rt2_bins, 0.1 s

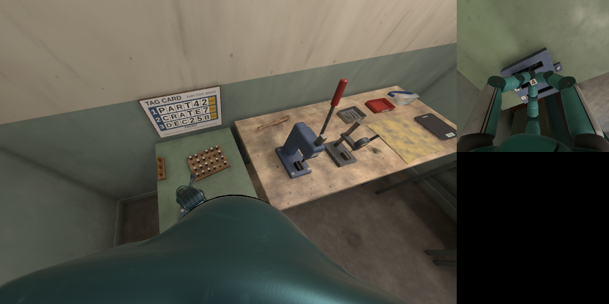R 268 202 93, 2 -3 -100, -53 -85 1, 11, tips 0 -14 152, 11 7 152, -12 7 152. Base. Camera 99 9 858, 53 7 -84, 12 -99 0

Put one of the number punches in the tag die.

0 128 128 125 129 127 128 255 128 128 128 129 128 129 127 128 129 128 128 128
